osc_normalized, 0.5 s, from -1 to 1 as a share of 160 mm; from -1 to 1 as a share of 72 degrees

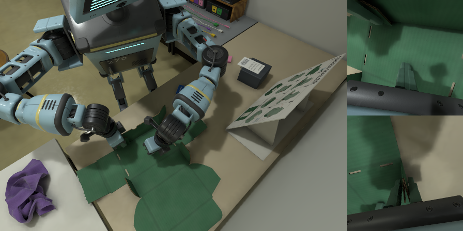R 491 -137 35, -3 14 -99, -98 -22 0, 16. L 568 -37 17, -17 -39 -91, -22 91 -35, 0. Base. Camera 885 -44 714, -53 18 -83, 36 93 -3

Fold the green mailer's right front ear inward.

[-0.077, 0.244, 0.033, 0.065, 0.018, -0.003, 0.45, 0.000, 0.000, 0.000, 0.000, 0.000, 0.000, 1.00, 0.000, 0.000, 0.000]
